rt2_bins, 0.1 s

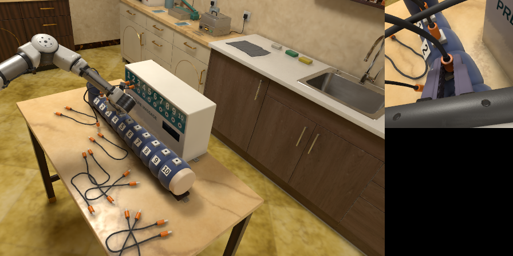R 809 88 928, 19 81 -56, 97 -24 -1, 14. Base. Camera 281 -960 1687, 58 56 -59, 75 -64 13

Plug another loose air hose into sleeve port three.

0 128 128 128 128 128 128 186 128 128 128
